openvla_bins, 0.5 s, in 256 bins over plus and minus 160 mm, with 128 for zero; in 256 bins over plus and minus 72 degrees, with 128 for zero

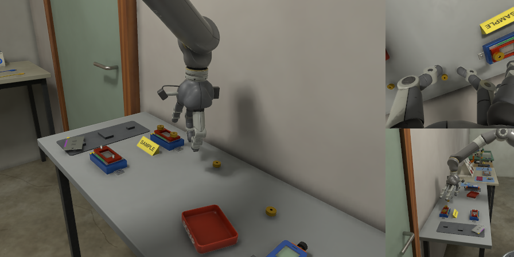R 1 30 828, -5 91 40, -23 -40 88, 33, tips 0 -29 176, 30 125 157, 0 27 178, -30 125 157. Camera 457, 4 -91 -41

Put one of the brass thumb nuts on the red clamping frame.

181 157 141 129 107 119 56 128 128 128 128 128 128 128 128 128 128 128 128
